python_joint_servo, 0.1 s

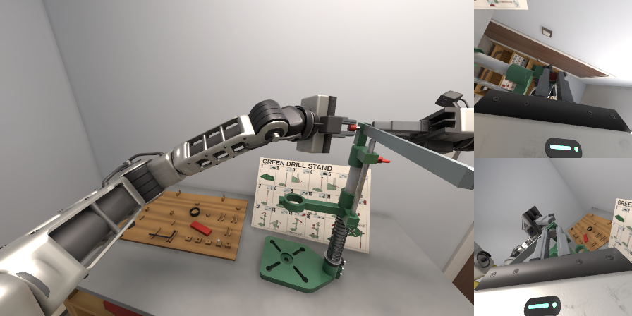R joints 95 35 -77 51 -10 78 -45, 565 -114 450, -5 100 0, 87 5 -49, 15. L joints 88 26 -63 99 -128 39 135, 558 -60 449, 66 -75 -10, 19 3 98, 15. Torso joints 415. Base. Head 22 20. Camera 126 36 509, 87 36 -34, 38 -92 0
right.servo_j([1.666, 0.616, -1.349, 0.897, -0.168, 1.358, -0.783])
right.gripper.move(0.015)
left.servo_j([1.527, 0.452, -1.103, 1.723, -2.234, 0.688, 2.355])
left.gripper.move(0.015)
torso.move(0.415)
base.move(0.000, 0.000, 0.000)
head.move(0.391, 0.351)

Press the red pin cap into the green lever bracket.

right.servo_j([1.666, 0.615, -1.349, 0.896, -0.169, 1.359, -0.783])
right.gripper.move(0.005)
left.servo_j([1.528, 0.436, -1.103, 1.712, -2.244, 0.693, 2.360])
left.gripper.move(0.000)
